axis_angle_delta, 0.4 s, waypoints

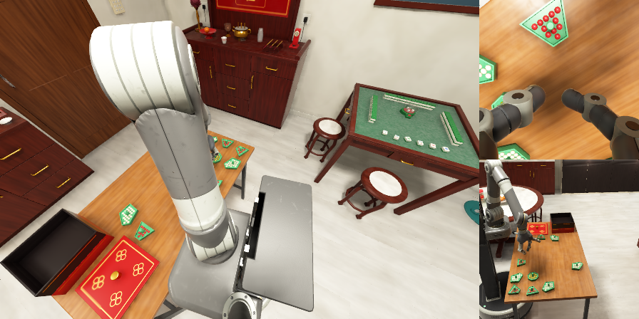R 247 -331 157, 6 6 -100, 75 66 9, 16, tips 0 -27 175, 30 122 159, 0 13 176, -30 123 158. Base. Head -76 53. Camera -42 85 812, 15 -58 -80, -97 -25 0

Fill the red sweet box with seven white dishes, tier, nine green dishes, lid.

position: -8.2 -8.3 -1.0; rotation: 0.04 -0.04 -1.00 6.9; gripper: 2.1; thumb: 0.0 0.3 0.1; index: 0.0 0.3 -0.2; middle: 0.0 0.8 0.3; ring: 0.0 0.2 -0.2
base: 0.0 0.0 0.0
